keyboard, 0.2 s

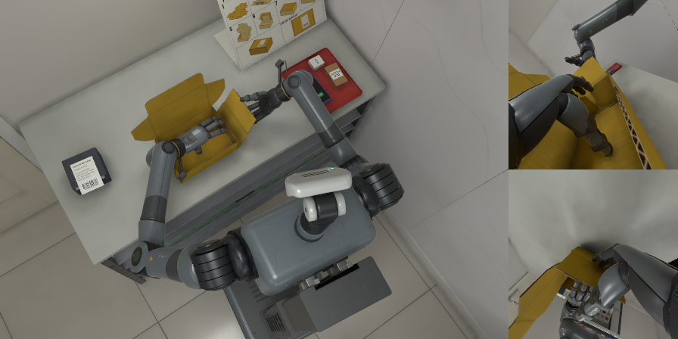R 12 1446 729, -93 -8 -35, -7 100 -4, 96, tips 17 -13 122, 29 106 123, 6 107 125, -18 106 121. L -94 1523 642, 40 85 34, -67 53 -52, 96, tips 16 16 120, 29 -106 120, 6 -114 118, -19 -115 117. Base. Camera 1572, 3 94 33, 100 -4 0

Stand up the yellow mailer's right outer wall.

L> a1 f1 s1 k1 x4 thumb 0 -2 1 index -1 2 1 ring 0 1 1
